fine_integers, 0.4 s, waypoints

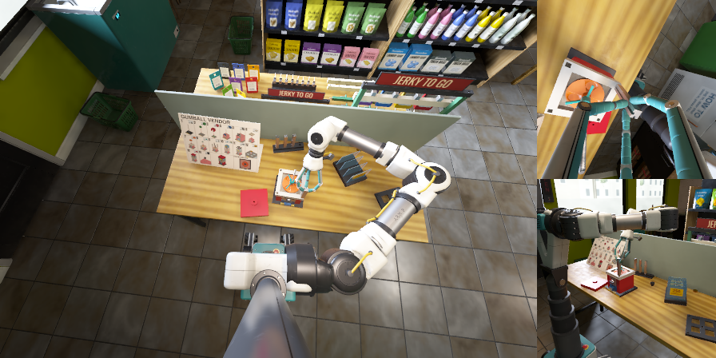R 357 -165 248, -39 5 -92, -91 13 40, 8, tips 0 -3 198, 12 6 199, -13 7 199. Base. Camera 58 -7 1127, 36 2 -93, 3 -100 0
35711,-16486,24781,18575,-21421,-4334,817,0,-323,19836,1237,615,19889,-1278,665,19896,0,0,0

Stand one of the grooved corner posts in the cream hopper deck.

35712,-16527,24216,18579,-21423,-4337,0,0,87,19716,-457,115,19288,317,170,19394,0,4,0
